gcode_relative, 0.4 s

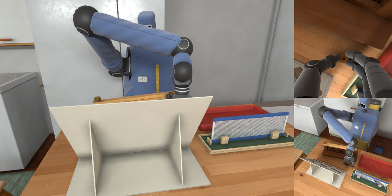R 714 123 879, -1 0 -100, -56 83 0, 14, tips 0 -19 176, 15 16 178, -15 19 178. Base. Camera 1411 -6 1283, -94 -1 -33, -1 100 -2

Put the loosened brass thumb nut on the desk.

G91 G1 X0.0 Y0.0 Z0.0 A0.0 B0.0 C0.0 S7.8
M100 (thumb) 0.0 -11.3 4.8
M100 (index) 0.0 6.8 3.1
M100 (middle) 0.0 9.9 3.9
